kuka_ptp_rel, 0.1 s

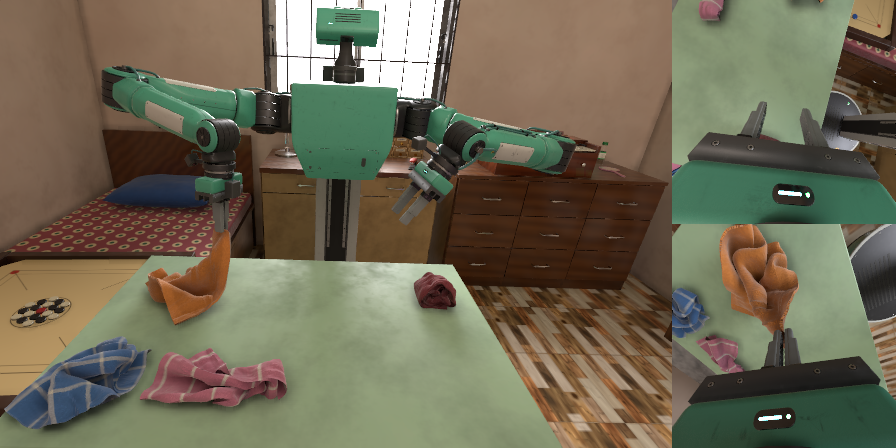R joints 110 57 -114 118 -88 78 -10, 520 -286 959, 7 -3 -100, -93 36 -8, 4. L joints 79 55 -73 117 102 -67 -21, 521 135 1009, 6 -58 -81, -99 -16 4, 50. Torso joints 604. Base. Camera 1306 -35 1320, -92 2 -40, 0 100 4

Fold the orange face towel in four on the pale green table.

R: PTP_REL {A1 0.91, A2 -0.88, A3 1.27, A4 -1.39, A5 2.82, A6 1.85, A7 -2.50}
R: GRIP(0.0)
